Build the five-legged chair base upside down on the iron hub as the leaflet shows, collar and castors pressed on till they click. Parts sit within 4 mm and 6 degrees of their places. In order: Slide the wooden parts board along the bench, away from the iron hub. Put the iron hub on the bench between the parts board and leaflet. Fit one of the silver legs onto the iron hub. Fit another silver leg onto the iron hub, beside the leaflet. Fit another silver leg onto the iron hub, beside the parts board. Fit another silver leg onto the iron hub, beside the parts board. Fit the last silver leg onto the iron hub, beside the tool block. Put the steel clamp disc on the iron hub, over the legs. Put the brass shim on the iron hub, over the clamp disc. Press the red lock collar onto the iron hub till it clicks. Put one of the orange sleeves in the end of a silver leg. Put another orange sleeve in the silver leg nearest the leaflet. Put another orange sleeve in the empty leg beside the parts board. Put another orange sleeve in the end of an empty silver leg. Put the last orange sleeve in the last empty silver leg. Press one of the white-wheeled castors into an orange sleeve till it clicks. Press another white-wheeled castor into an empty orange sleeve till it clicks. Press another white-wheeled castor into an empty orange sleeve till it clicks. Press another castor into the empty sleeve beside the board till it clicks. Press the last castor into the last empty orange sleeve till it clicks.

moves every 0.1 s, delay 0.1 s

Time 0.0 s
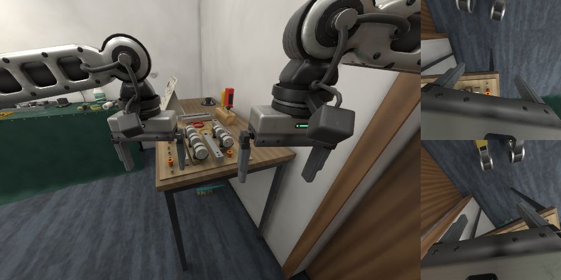C529 R527547297500600500400500499110e597503282 L466554313500600500400500499110e401512286 E499530

hold
E500510
E501532
E503555
E503565
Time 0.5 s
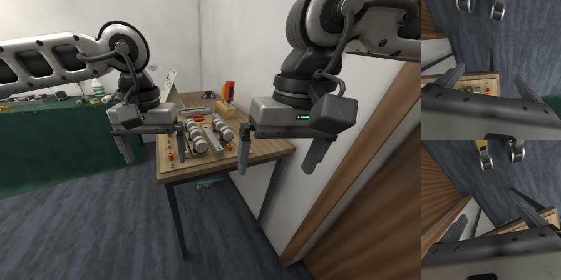C535 R527545298500600500400500499110e597501282 L467552314500600500400500499110e401510288 E499536

E503552
hold
hold
hold
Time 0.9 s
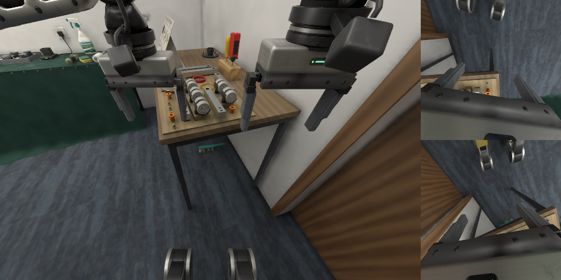C545 R528541300500600500400500500110e597497283 L467548316500600500400500500110e401506290 E500546

hold
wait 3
R500498500 L500498500
R500493500e500493500 L500493500e500493500
R500487500e500487500 L500487500e500487500
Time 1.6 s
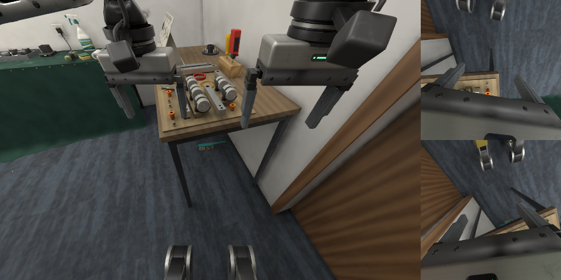C546 R528541300500600500400500500110e597496283 L467548316500600500400500500110e401505290 E500546

R500482500e500482500 L500482500e500482500
R500478500e500480500 L500478500e500479500
R500474500e499477500 L500474500e501477500
R500475500e499477500 L500475500e501477500
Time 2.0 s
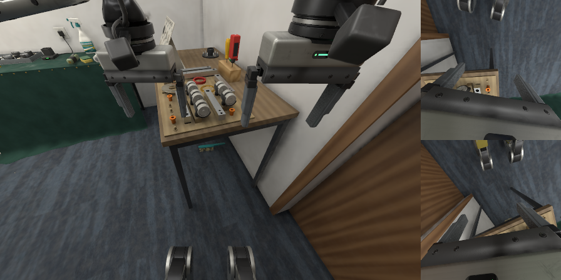C546 R528540300500600500400500500110e597496283 L467547316500600500400500500110e401504290 E500546

R500478500e500478500 L500478500e500478500
R500480500e500478500 L500480500e500479500
R500480500e500479500 L500480500e500479500
R500479500e500479500 L500479500e500479500
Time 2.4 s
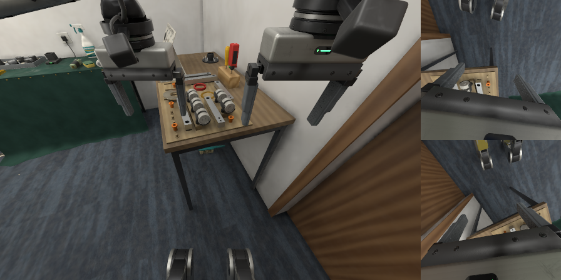C546 R528540300500600500400500500110e597496283 L467547316500600500400500500110e401504290 E500546

R500478500e500479500 L500478500e500479500
R500479500e500479500 L500478500e500479500
R500479500e500479500 L500479500e500479500
R500480500e500479500 L501480500e500479500
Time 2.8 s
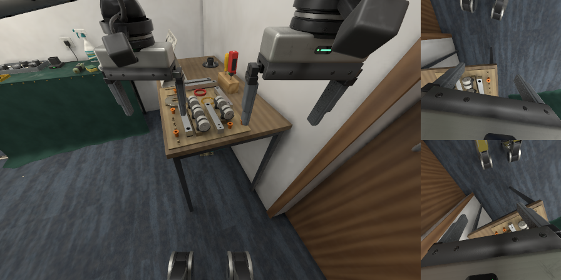C546 R528539300500600500400500500110e597495283 L467546316500600500400500500110e401504290 E500546

R500479500e500479500 L500480500e500479500
R500480500e500479500 L500480500e500479500
R500480500e500479500 L500479500e500479500
R500480500e500479500 L500479500e500479500
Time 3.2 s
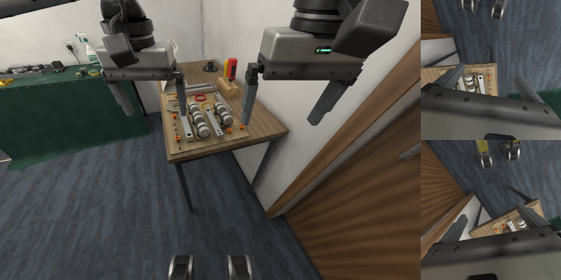C546 R528540300500600500400500500110e597496283 L467547316500600500400500500110e402504290 E500546

R500481500e500480500 L500481500e500480500
R500486500e501482501 L500486500e499483500
R500492500e501489501 L500493500e499489500
hold
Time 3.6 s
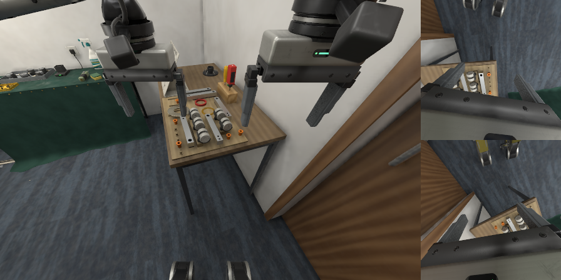C546 R528541300500600500400500500110e597497283 L468548316500600500400500500110e401506290 E500546

hold
hold
hold
hold
B500500501
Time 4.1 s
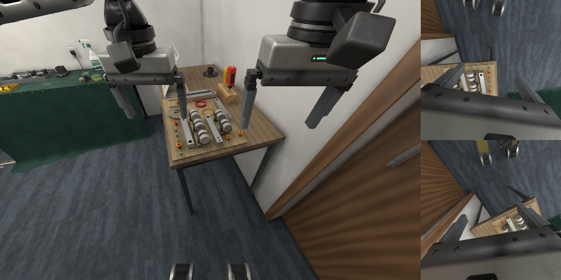C546 R528541300500600500400500500110e597497283 L467548316500600500400500500110e401506290 E500546

B501500506
B502500513
B504500520
B505500526
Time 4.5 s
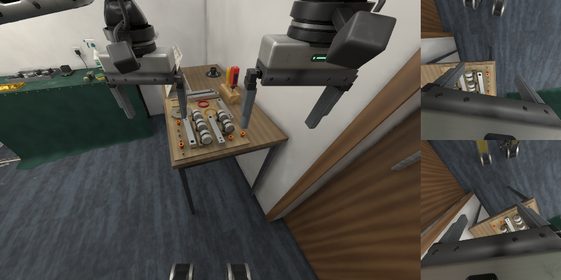C546 R528541300500600500400500500110e597497283 L467548316500600500400500500110e401506290 E500546

L499500500 B506500533
R499500500 B508500540
B509501546
B510501552
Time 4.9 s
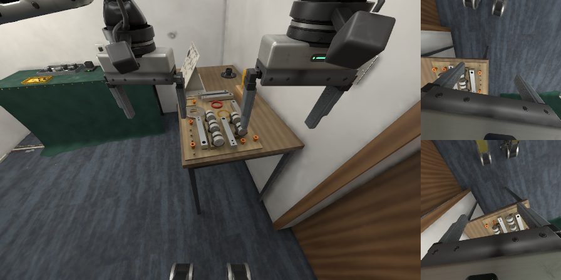C546 R528541300500600500400500500110e597497283 L467548316500600500400500500110e401506290 E500546

B510501558
B511500563
B512500567
B514501571
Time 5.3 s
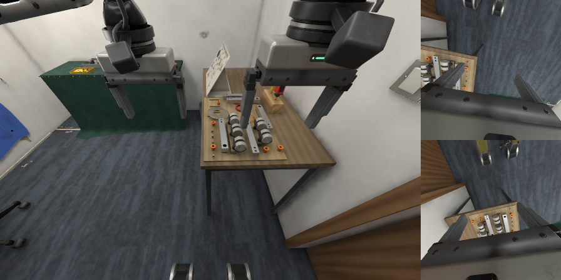C546 R528541300500600500400500500110e597497283 L467548316500600500400500500110e401506290 E500546

L499500500 B514501575
B515501578
B515501581
R500500500 B515501583
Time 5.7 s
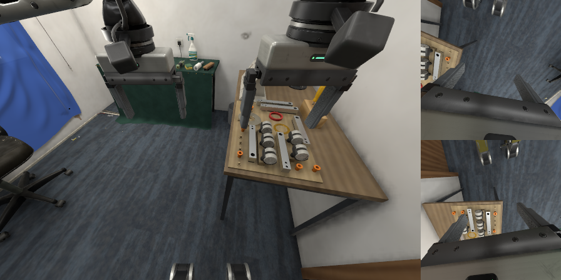C546 R528541300500600500400500500110e597497283 L467548316500600500400500500110e401506290 E500546

B515501584
B516501584
B516502585
B516502585
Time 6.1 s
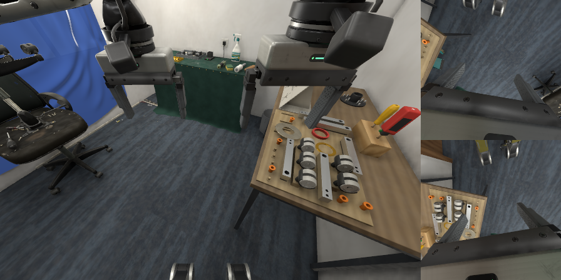C546 R528541300500600500400500500110e597497283 L467548316500600500400500500110e401506290 E500546

B515501583
B515501581
B515501580
B515501577
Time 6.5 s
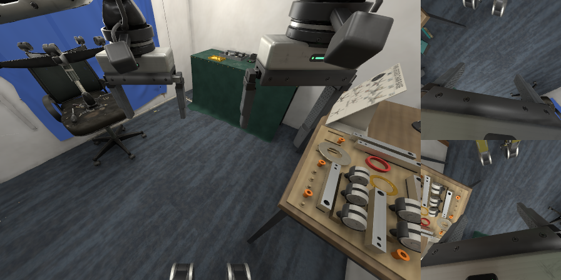C546 R528541300500600500400500500110e597497283 L467548316500600500400500500110e401506290 E500546

B514501574
B513501570
B512501565
B511500560
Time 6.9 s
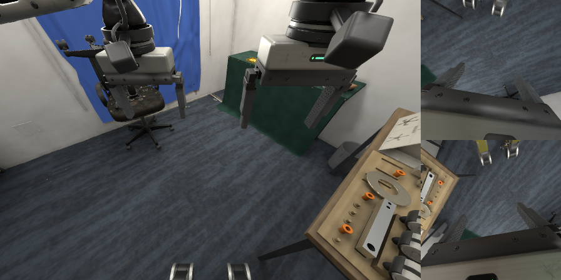C546 R528541300500600500400500500110e597497283 L467548316500600500400500500110e401506290 E500546

B510500556
B509500550
B508501544
L501500500 B507501537
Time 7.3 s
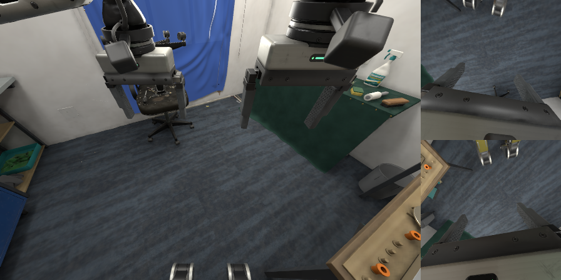C546 R528541300500600500400500500110e597497283 L467548316500600500400500500110e401506290 E500546

B506500531
B504500524
R501500500 B503500517
R501500499 B502500510
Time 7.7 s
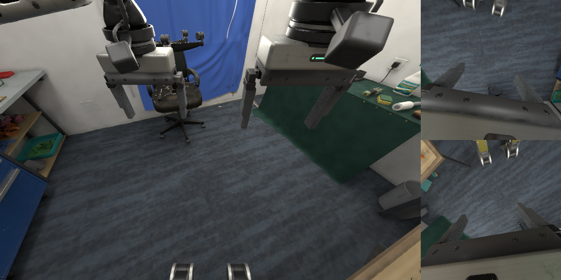C546 R528541300500600500400500500110e597497283 L467548316500600500400500500110e401506290 E500546

hold
R501500500 B503500497
L501499500 B508500490
B514500484
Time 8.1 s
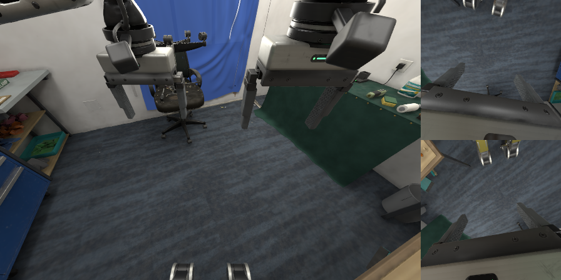C545 R528541300500600500400500500110e598497284 L467548316500600500400500500110e401506291 E500546

B519500478
B524499472
B529499466
B533499460
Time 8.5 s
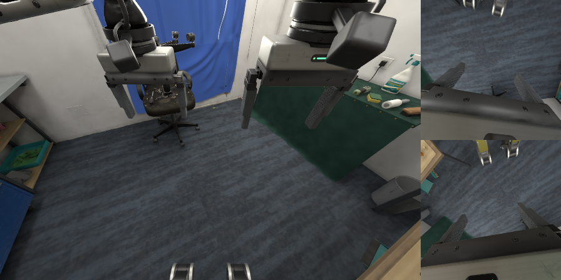C546 R528541300500600500400500500110e598497283 L468548316500600500400500500110e401506291 E500546

R501500501 B538498455
B542498450
B546498445
L501501501 B550497440
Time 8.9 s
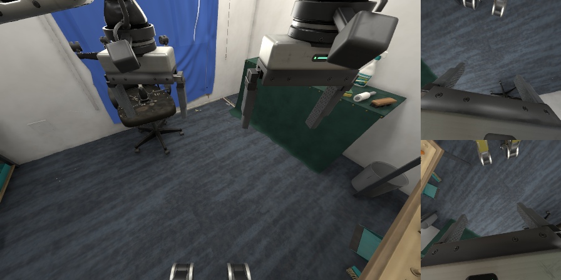C546 R528541300500600500400500500110e598497283 L468548316500600500400500500110e401506290 E500546

B553497436
B557496432
B560496429
B563496425
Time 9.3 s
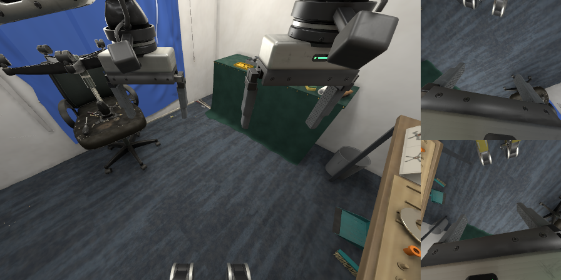C546 R528541300500600500400500500110e598497283 L468548317500600500400500500110e402506291 E500546

B564496422
B567495420
B569494418
B570494416
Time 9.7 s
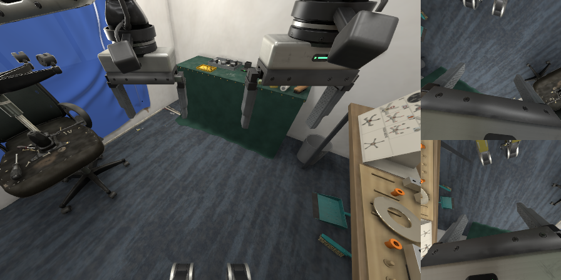C546 R528541300500600500400500500110e598497283 L468548317500600500400500500110e402506291 E500546

B570495415
R501500499 B571495415
B572494414
B572494414
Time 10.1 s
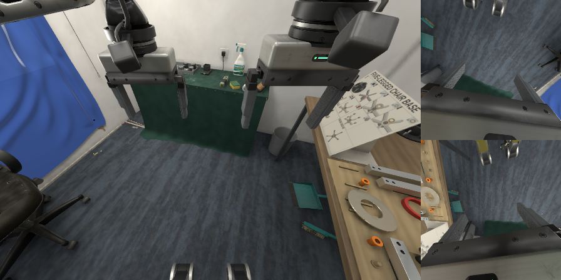C546 R528541300500600500400500500110e598497283 L468548317500600500400500500110e402506291 E500546

L502500500 B571494415
B570495416
B569495417
B567495419
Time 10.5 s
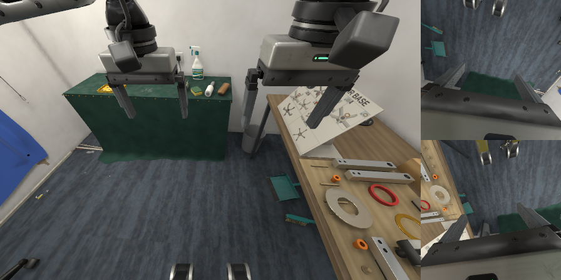C546 R528541300500600500400500500110e598497283 L468548316500600500400500500110e402506291 E500546

B565495422
B563496425
B561496428
B558496431
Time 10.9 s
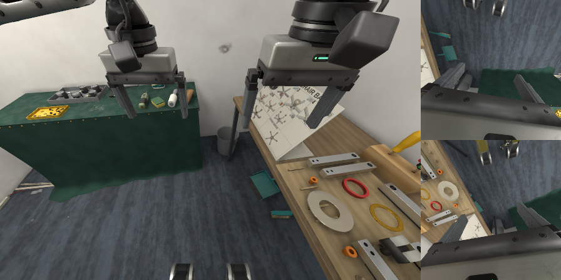C546 R528541300500600500400500500110e598497283 L468548316500600500400500500110e402506290 E500546

B554497435
L500499499 B550497439
B546498444
B543498449
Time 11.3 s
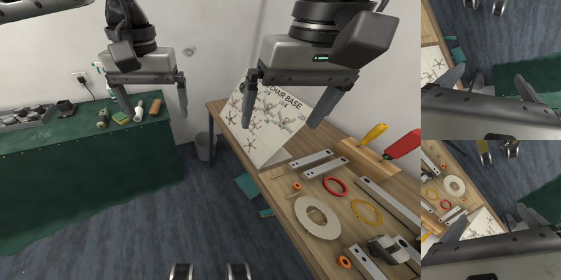C546 R528541300500600500400500500110e598497283 L468548316500600500400500500110e402506290 E500546

B539499454
B534499459
B529499465
R499500499 B524499471
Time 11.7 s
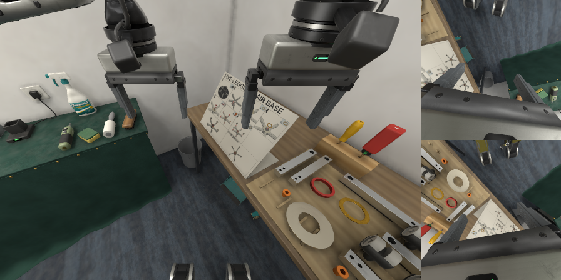C546 R528541300500600500400500500110e598497283 L468548316500600500400500500110e402506290 E500546

B520500477
L499500500 B515500482
L498500499 B509500488
L499500499 B504500495
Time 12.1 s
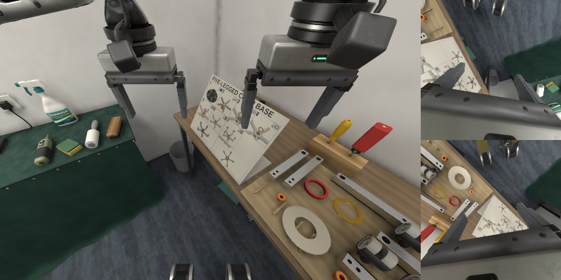C546 R528541300500600500400500500110e598497283 L467548316500600500400500500110e401506290 E500546

R500499499
hold
hold
R500500500
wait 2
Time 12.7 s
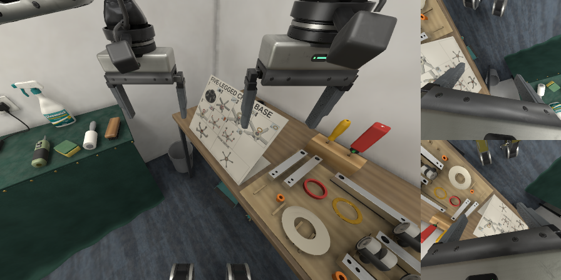C546 R528541300500600500400500500110e597497283 L467548316500600500400500500110e401506290 E500546

R502509500500504500500 L494501497500499500500
R505520501501509500500 L486503493500498500500
R508533502502515500500 L476505488500497500500
R510543502502520500500 L467506484500496500500
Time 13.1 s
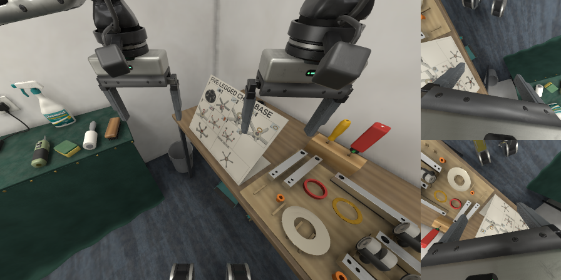C546 R530549300500600501401500513110e600501283 L462549314500600500400500497110e396508287 E500546

R512550502502523499500e511517499 L459507481500495500500
R513554502503524499500e510517499 L454508478500494500500
R513555502503525499500e508520501 L452509477499494500500
R514554502502525499500e507522502 L452509476499494500500
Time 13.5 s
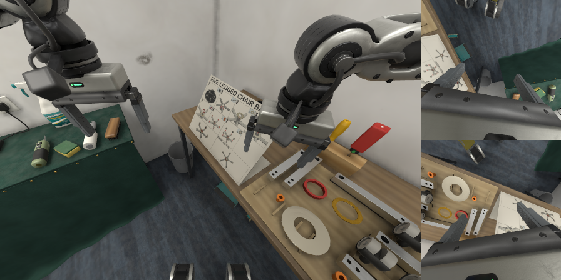C546 R535572301503600505412500547110e604509283 L443553305501600500401501489110e380514271 E500546

R514554502502523499500e505523503 L451510477500494501500
R512555501502522498500e500524507 L451509477500493501500
R510555501502520498500e499526508 L452509477499494500500
R509555502502517499500e496526508 L455509478499494500500
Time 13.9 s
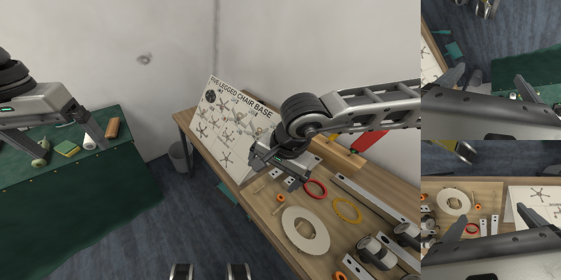C546 R541596302507600505432501573110e605520286 L422557294501600500402501479110e370523248 E500546

R508555501501513499500 L464507482499495501500
R506553501501510499500 L473505487500497501500
R504545500501506500500 L481503492500498501500
R501534500 L488502494
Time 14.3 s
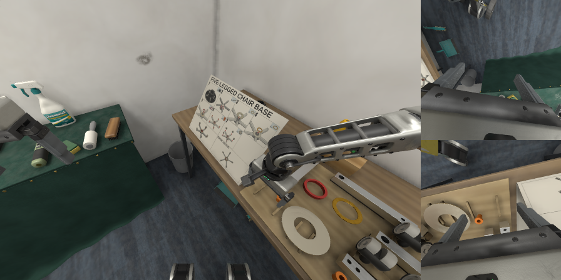C546 R543618302509599505444500583110e602531289 L409559288500600500403500474110e368529234 E500546

R500519500 L495501497500499500500
R500507500500500500500
hold
R500499500
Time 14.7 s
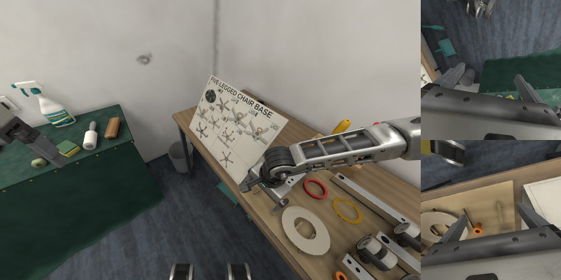C546 R543624302509599506444500583110e601534289 L408560287500600500404500473110e368529232 E500546

hold
hold
hold
R498500503
R496500506
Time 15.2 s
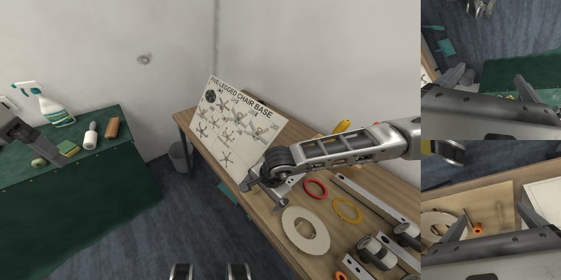C546 R543623303508599506444500583110e601534290 L408560287500600500404500473110e368529233 E500546

R494500506
R492500505
R490500504
R489500503
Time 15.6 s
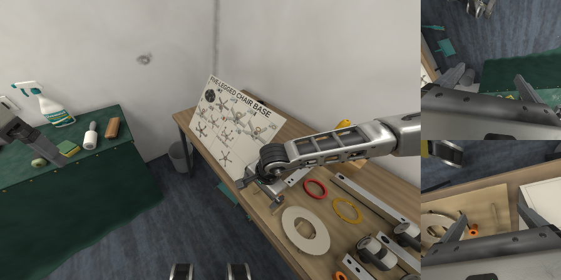C546 R540623305508599506444500583110e598535292 L408560287500600500404500473110e368529233 E500546

R490500502
R490500502
R490500502
R489500502
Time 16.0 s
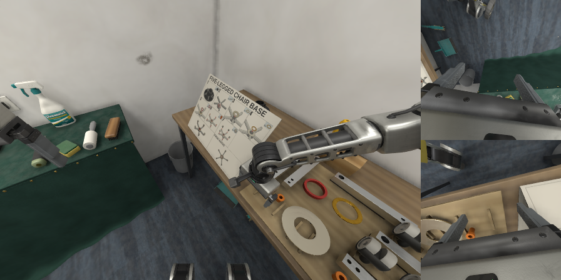C546 R536623306509599506444500583110e594535295 L408560287500600500404500473110e368529233 E500546

R489500502
R490500501
R491499500
R494499498
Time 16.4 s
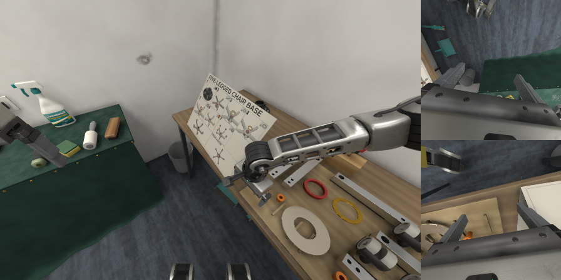C546 R531623306509599506444500583110e591536297 L408560287500600500404500473110e368529233 E500546

R500498494
R505497490
R505498493
hold
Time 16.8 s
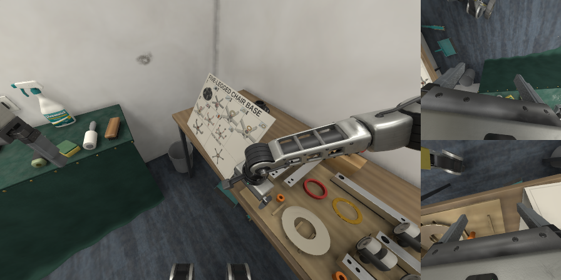C546 R532622303508599506444500583110e592536296 L408560287500600500404500473110e367529233 E500546

hold
R502501505500500499500e498495502
R503501510e497496502
R499501511
